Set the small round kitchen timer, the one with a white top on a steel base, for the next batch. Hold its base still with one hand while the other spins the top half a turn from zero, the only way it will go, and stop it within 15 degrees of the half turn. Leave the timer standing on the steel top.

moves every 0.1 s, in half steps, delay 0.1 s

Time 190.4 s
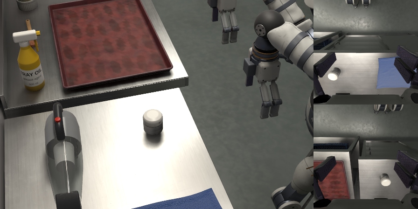C542 R546706566500600500523500403120e581680615 L561708484500600500523500403120e607672440

hold
R489502491498494502500 L492506501508494497500
R473506477498484502500 L480516502517484490500
R453512462497478504500 L464526502524476485500
R437518449497476504500 L452536502528474482500
R431522444497476506500 L448540504528474484500
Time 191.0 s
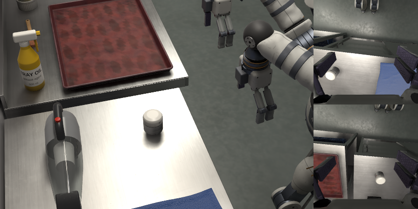C542 R537708559498600498536499407120e576680609 L554712485508598516537512408120e602677439

R428524442497476506500 L446540505528474484500
R428526442495476507500e455512447 L446538505529474486500
R428528442495476507500e455518447 L444540505529472486500
R428532442495476507500 L446540503526472485500
R431534444495476507500 L446538503526474485500
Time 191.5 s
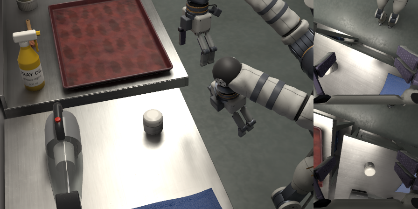C542 R519715544495600494555497417120e565682594 L541723486514590542560526425120e593688436

R433540446495474507500 L446540505529474486500
R433544448495476509500 L444540505529474486500
R435548448495476509500 L444540503529474486500
R437552449495476507500 L446538503526474485500
R442558453495476507500 L446538503526474485500
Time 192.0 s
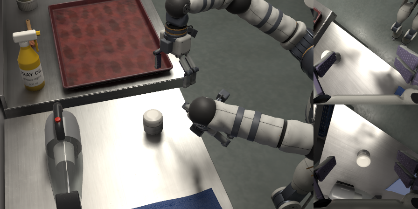C542 R503727531493599489572497431120e557690578 L527733487513574566579532448120e585701436

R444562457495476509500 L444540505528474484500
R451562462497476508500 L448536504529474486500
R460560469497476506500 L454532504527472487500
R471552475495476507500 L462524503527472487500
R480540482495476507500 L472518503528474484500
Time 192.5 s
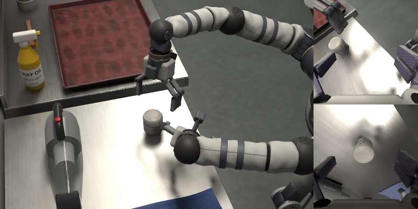C542 R492742522492598484586498448120e552700568 L514741487504554584592530476120e579714438

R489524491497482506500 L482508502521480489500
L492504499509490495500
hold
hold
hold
